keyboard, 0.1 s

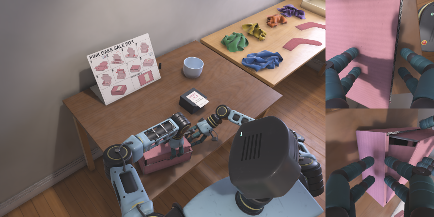R 201 1013 730, -67 70 -27, -64 -72 -26, 15, tips 18 -16 131, 19 15 131, -19 15 131, -19 -16 131. L 109 980 659, -5 99 12, 38 13 -92, 65, tips 18 40 131, 19 -41 131, -19 -41 131, -19 41 131. Base. Camera 1093, 5 73 68, 100 -7 0

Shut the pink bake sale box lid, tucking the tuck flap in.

R> f1 x3 L> index 0 2 0
